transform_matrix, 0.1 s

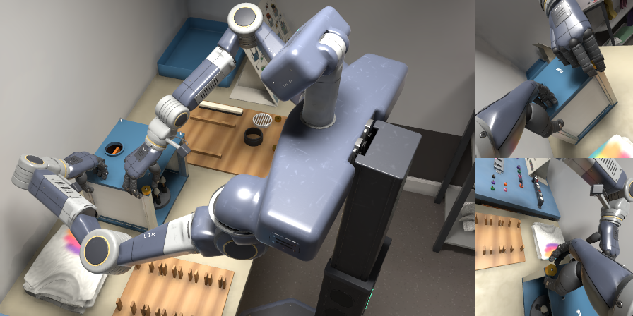R 461 62 1013, 0 0 -100, 45 89 0, 33, tips 15 23 124, 24 71 126, 7 71 125, -10 40 66, -21 39 60. L 600 104 1006, -1 -22 -97, 7 97 -22, 34, tips 15 -22 124, 21 -71 125, 4 -72 125, -12 -72 121, -27 -73 109. Base. Camera -188 720 2055, 34 -61 -72, -87 -48 0
right matrix: -0.893 0.449 -0.001 0.461 0.449 0.893 -0.004 0.062 -0.001 -0.004 -1.000 1.013; gripper: 0.033; thumb: 0.015 0.023 0.124; index: 0.024 0.071 0.126; middle: 0.007 0.071 0.125; ring: -0.010 0.040 0.066; little: -0.021 0.039 0.060
left matrix: -0.997 0.072 -0.006 0.600 0.071 0.972 -0.224 0.104 -0.010 -0.224 -0.975 1.006; gripper: 0.034; thumb: 0.015 -0.022 0.124; index: 0.021 -0.071 0.125; middle: 0.004 -0.072 0.125; ring: -0.012 -0.072 0.121; little: -0.027 -0.073 0.109
base: 0.000 0.000 0.000

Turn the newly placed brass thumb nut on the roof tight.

right matrix: -0.974 0.228 -0.001 0.462 0.228 0.974 -0.004 0.062 0.000 -0.004 -1.000 1.013; ring: -0.010 0.040 0.065
left matrix: -0.997 0.070 -0.012 0.600 0.071 0.976 -0.206 0.105 -0.003 -0.206 -0.978 0.998; gripper: 0.035; index: 0.021 -0.071 0.126; middle: 0.003 -0.071 0.126
